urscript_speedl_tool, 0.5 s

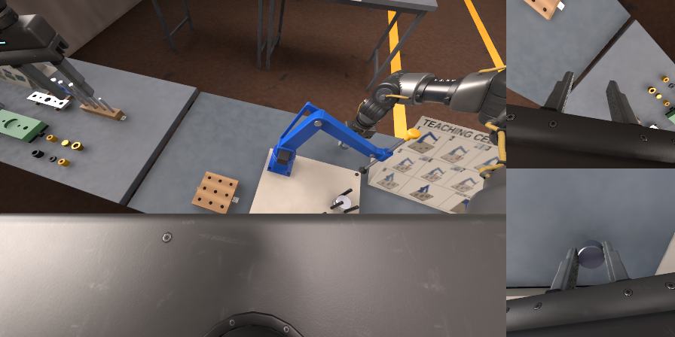R 414 629 428, 0 100 0, 99 0 -10, 34. L -389 254 308, 0 100 0, -99 0 -15, 48. Base. Head 0 64. Camera 656, 0 90 43, 100 0 0

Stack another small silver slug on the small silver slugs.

speedl(in_tool([-0.005, -0.216, -0.075, 0.01, 0.01, 0.05]), a=5) # right
rq_move(199) # right
speedl(in_tool([0.000, 0.000, 0.000, 0.00, 0.00, 0.00]), a=5) # left
rq_move(144) # left
set_base([0.000, 0.000, 0.000])
set_head([0.00, 0.00])
